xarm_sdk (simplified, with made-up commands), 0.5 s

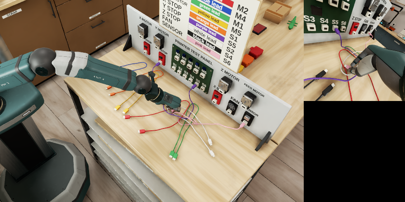R 548 599 29, -13 24 -96, 88 48 0, 0, tips 15 37 124, 16 58 126, 6 44 75. Base. Camera 1023 33 1009, -45 42 -78, 69 73 -1
arm.set_servo_cartesian([547.8, 598.7, 29.3, -180.0, -15.9, 118.7])
arm.set_gripper_position(0)
arm.move_thumb(15.3, 37.0, 124.2)
arm.move_index(16.2, 57.6, 126.0)
arm.move_middle(6.5, 43.5, 74.5)
base.move(0.0, 0.0, 0.0)

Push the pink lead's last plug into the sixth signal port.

arm.set_servo_cartesian([540.5, 594.3, 25.5, -180.0, -15.9, 118.8])
arm.move_thumb(15.4, 37.0, 124.7)
arm.move_index(16.4, 57.6, 126.0)
arm.move_middle(6.5, 43.6, 74.1)
